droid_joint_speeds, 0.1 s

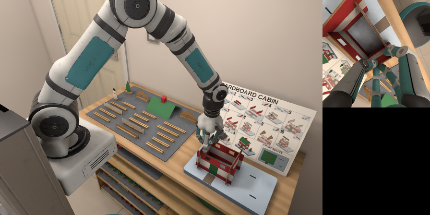R joints 37 36 107 -2 37 -119, 470 -310 936, -1 -2 -100, 10 100 -2, 2, tips 0 -6 146, 41 -13 147, 6 8 146, -6 8 145, -41 -13 147. Torso joints 760. Base. Camera -161 -499 1577, 67 45 -59, 55 -84 -1

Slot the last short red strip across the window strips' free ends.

[0.00, 0.01, 0.00, 0.00, -0.02, 0.01, 1.00, 0.000, 0.000, 0.000, 0.000, 0.000, 0.000, 0.000, 0.000, 0.000, 0.000, 0.000, 0.000, 0.000, 0.000, 0.000, 0.000, 0.000, 0.000, 0.00]
